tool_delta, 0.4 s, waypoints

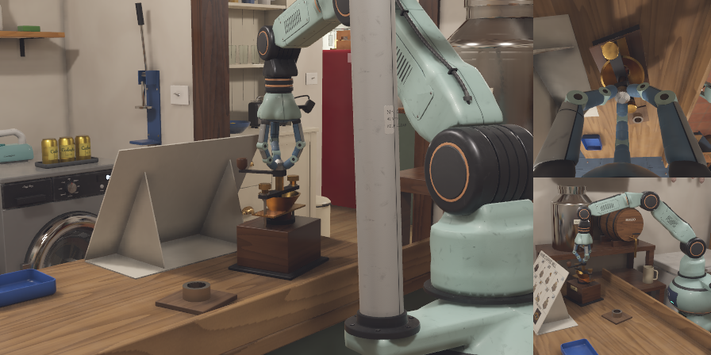R 26 229 1553, 0 100 1, 20 1 -98, 17, tips 0 -16 146, 15 7 146, -14 8 146. Base. Camera 457, 0 17 99, 100 1 0

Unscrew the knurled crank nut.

R500501500500501584512t500493501i505503500m494503500 B500500500
